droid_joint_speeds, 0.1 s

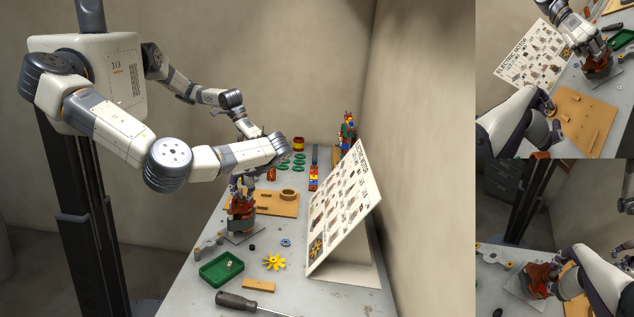R joints 59 8 -74 64 97 -93 -98, 464 25 130, -5 0 -100, -87 49 5, 23, tips 15 27 124, 24 66 125, 6 65 125, -10 41 58, -21 40 53. L joints 5 60 -22 126 48 -60 14, 437 250 178, 0 0 -100, -87 50 0, 10, tips 17 -29 106, 17 -65 108, 6 -44 74, -10 -40 66, -22 -39 59. Torso joints 904. Base. Camera 668 -846 644, -22 89 -39, 97 24 -1

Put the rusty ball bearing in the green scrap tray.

[0.03, -0.01, 0.02, 0.01, 0.01, -0.03, 0.03, 0.91, 0.000, 0.000, 0.000, 0.000, 0.000, 0.000, 0.000, 0.000, 0.000, 0.000, 0.000, 0.000, 0.000, 0.000, 0.000, -0.01, 0.01, 0.01, 0.01, 0.00, 0.00, 0.01, 0.89, 0.000, 0.000, 0.000, 0.000, 0.000, 0.000, 0.000, 0.000, 0.000, 0.000, 0.000, 0.000, 0.000, 0.000, 0.000, 0.000, 0.000, 0.000, 0.00]
